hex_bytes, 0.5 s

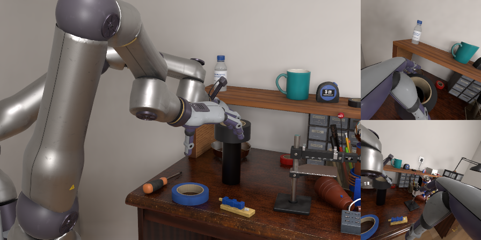R 73 360 1108, 19 85 49, 88 -37 29, 106, tips 16 -12 136, 28 115 137, 6 116 138, -18 116 134. L 174 414 1451, 75 63 18, 22 3 -98, 106, tips 3 12 134, 30 -125 133, 5 -113 140, -17 -114 135. Camera 617, 0 27 96, 100 0 0

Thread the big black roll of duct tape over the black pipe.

80080080080080080000080080080080080080080080080080080080053281AA428008008000F1800800800800800800800800800800800800
